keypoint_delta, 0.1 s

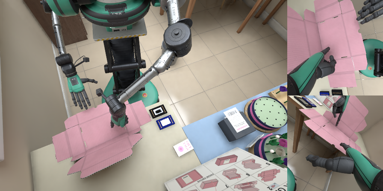R -337 835 410, 4 100 -7, 39 -8 -92, 96, tips 99 17 90, 27 143 97, 5 153 101, -18 145 98, -40 123 86. L -86 765 269, 41 77 49, 51 -64 58, 0, tips 30 -83 88, 27 -146 95, 5 -40 63, -9 -38 58, -21 -37 54. Base. Camera 1605, 1 90 43, 100 -1 0

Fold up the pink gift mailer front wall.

R501500500499500501499500501t500500500i500500500m500500500r500499500l500500500 L483522493505495503500501498t499500500i500500500m500500500r500500500l500500500 B500500500
